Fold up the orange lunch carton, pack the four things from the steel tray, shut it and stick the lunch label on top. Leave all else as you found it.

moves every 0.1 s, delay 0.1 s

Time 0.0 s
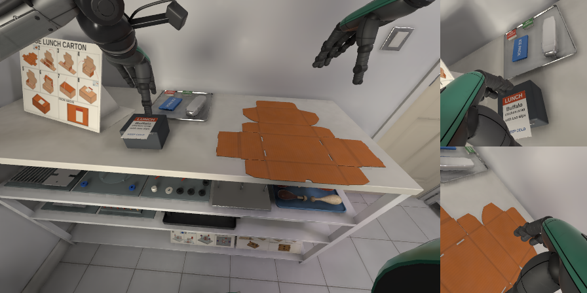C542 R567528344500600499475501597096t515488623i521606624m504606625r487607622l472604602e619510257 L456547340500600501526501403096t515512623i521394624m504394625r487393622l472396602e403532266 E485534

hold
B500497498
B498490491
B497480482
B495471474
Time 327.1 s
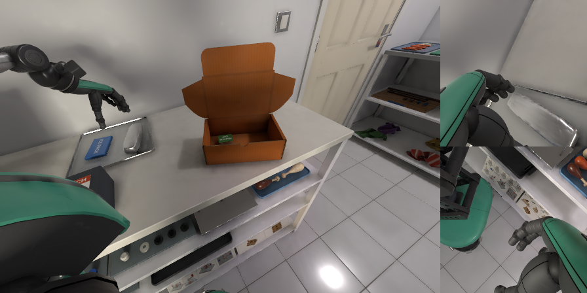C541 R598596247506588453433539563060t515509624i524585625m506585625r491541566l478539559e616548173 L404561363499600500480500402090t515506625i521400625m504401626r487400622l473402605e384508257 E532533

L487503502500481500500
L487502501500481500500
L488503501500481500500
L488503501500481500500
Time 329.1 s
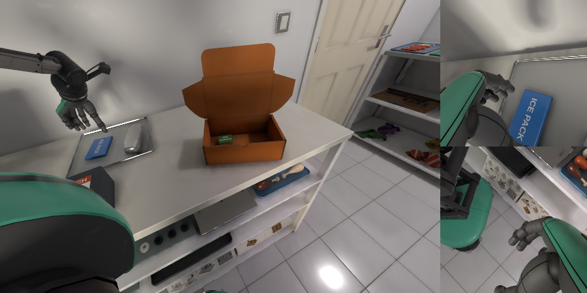C541 R598597247506588453433539563060t515509624i524585625m506585625r491541566l478539559e616548173 L383570364501600500593499463090t515506625i521400625m504401626r487400622l473402605e399492274 E532533

L492505497499481501500
L493505497499481500500
L492505497500481500500
L492505497500481500500
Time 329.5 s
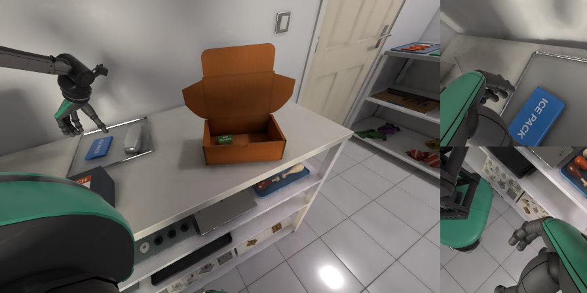C541 R598597247506588453433539563060t515509624i524585625m506585625r491541566l478539559e616548173 L379572362500600500600500490090t515506625i521400625m504401626r487400622l473402605e400493280 E532533

L492505497500481500500e505506514
L492504497500481500500
L493504497499483501500
L496503499499489500500
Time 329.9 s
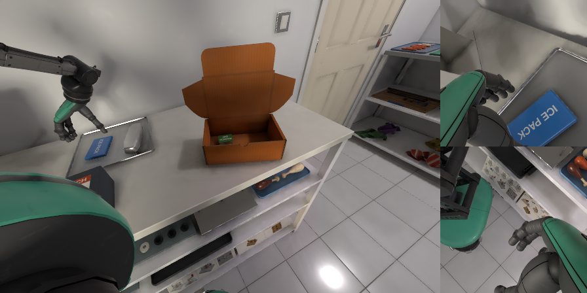C541 R598597247506588453433539563060t515509624i524585625m506585625r491541566l478539559e616548173 L376574361500600500598499519090t515506625i521400625m504401626r487400622l473402605e402496286 E532533

L498501499500496500500
hold
hold
L502514502
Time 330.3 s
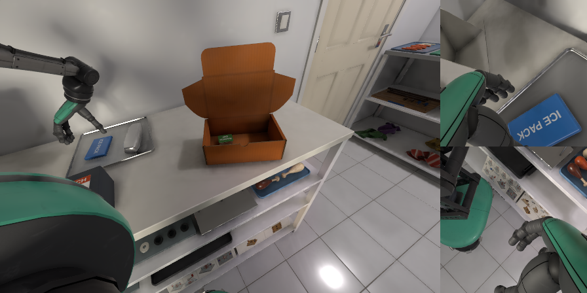C541 R598597247506588453433539563060t515509624i524585625m506585625r491541566l478539559e616548173 L375575361500600500596500528090t515506625i521400625m504401626r487400622l473402605e402498288 E532533

L504528504
L503532504
L501527502
L501520500
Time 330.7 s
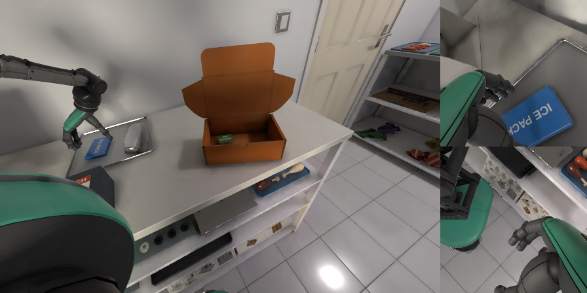C541 R598597247506588453433539563060t515509624i524585625m506585625r491541566l478539559e616548173 L376584362500600500596500528090t515506625i521400625m504401626r487400622l473402605e401502291 E532533

L501515499
L500508499
hold
hold
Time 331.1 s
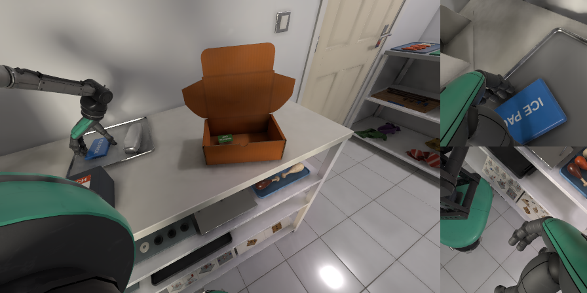C541 R598597247506588453433539563060t515509624i524585625m506585625r491541566l478539559e615548173 L376590362500600500596500528090t515506625i521400625m504401625r487400622l473402605e400505293 E532533

Lt500499500i500503500m499503500r500502500l500503501
Lt500497500i500505500m500505500r500504500l500505502
L500503500i500505500m500505500l500505502
Lt500497500i500505500m500506501r500504500l499506502
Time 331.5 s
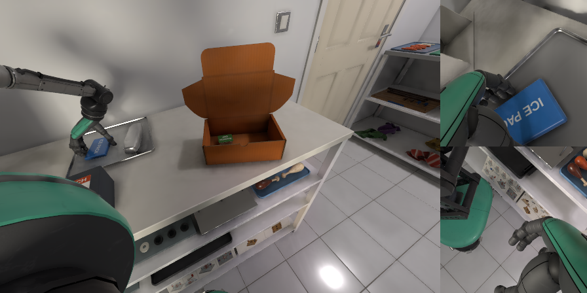C541 R598597247506588453433539563060t515509624i524585625m506585625r491541566l478539559e616548173 L376590362499600500596501528085t515503625i521405625m504402625r487403622l473409608e400505293 E532533

Lt500497500i500505500m500506501r500504500l499505501
Lt500497500i500505500r500504500l499503500
Lt500497500i500505500r500504500l499499499
Lt500497499i500505500r500504500l499497498
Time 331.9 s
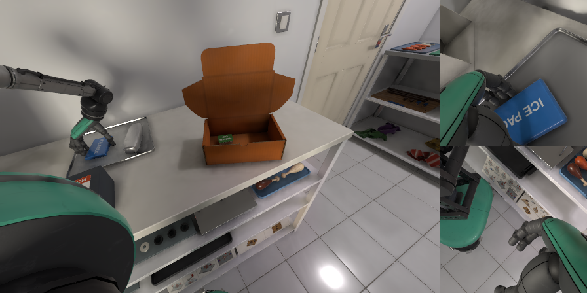C541 R598597247506588453433539563060t515509624i524585625m506585625r491541566l478539559e615548173 L376590362499600500596501528079t515501625i521410625m504403625r487408622l473417611e400505293 E532533

Lt500496500i500505500r500504500l499497498
Lt500496500i500505500m500505500r500504500l499497498
Lt500494500i500505500m500501500r500504500l499492498
Lt500495500i500501500r500505500
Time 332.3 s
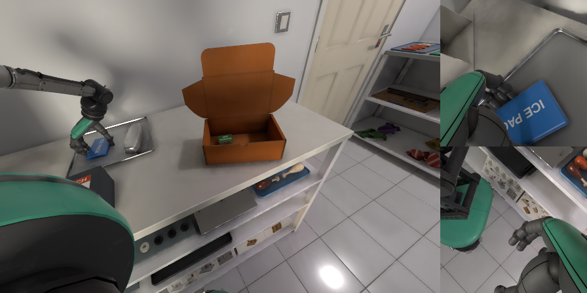C541 R598597247506588453433539563060t515509624i524585625m506585625r491541566l478539559e615548173 L376590362499600500596501528073t515498624i521414625m504405625r487413622l473417611e400505293 E532533

Lt500497500i500502500m500502500r500503500
Lt501489500i500507500m500505500r500501500
Lt501481500i500512500m500508501r500502500
Lt501478499i500514499l500501500
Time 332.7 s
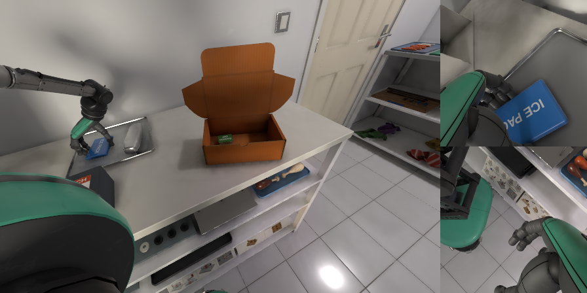C541 R598597247506588453433539563060t515509624i524585625m506585625r491541566l478539559e615548173 L376590362499600500596501528068t515495624i521414625m504409625r487414622l472410609e400505293 E532533

L500502500t501477498i500516499m500506500r500504500
L500498500i500517499
L501490500l500502500e503492498
L500472500t500478498m500501500
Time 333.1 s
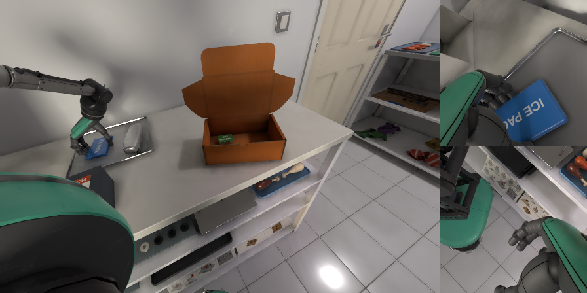C541 R598597247506588453433539563060t515509624i524585625m506585625r491541566l478539559e616548173 L376588362500600500596500528065t515493624i521414625m504413625r487413622l472411609e401504292 E532533

L500459500
L500469499l500502500
hold
hold
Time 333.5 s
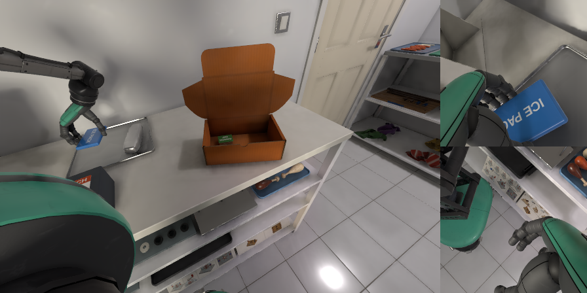C541 R598597247506588453433539563060t515509624i524585625m506585625r491541566l478539559e615548174 L376577362500600500596500528065t515493624i521414625m504412625r487413622l472415609e402499289 E532533

Ll500501500
hold
hold
L501498499l500501500
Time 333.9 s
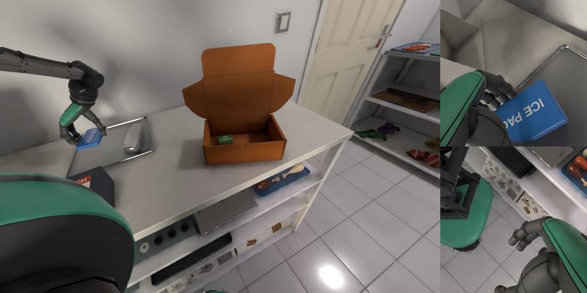C541 R598597247506588453433539563060t515509624i524585625m506585625r491541566l478539559e616548173 L376577362500600500596500528065t515493624i521414625m504412625r487413622l472416609e402499289 E532533

hold
L500499500
hold
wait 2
L505494500500508500500
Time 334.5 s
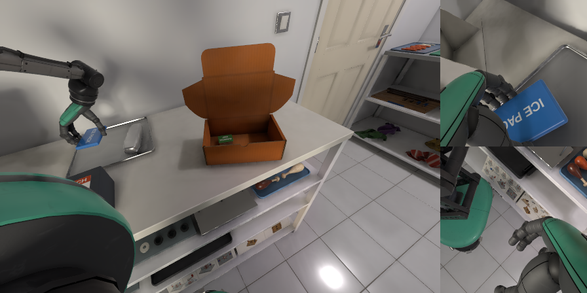C541 R598597247506588453433539563060t515509624i524585625m506585625r491541566l478539559e616548173 L376577362500600500596500528065t515493624i521414625m504412625r487413622l472416609e402499289 E532533

L509488501500516500500
L511485501500519500500
L512487500500519500500
L513489500500519500500
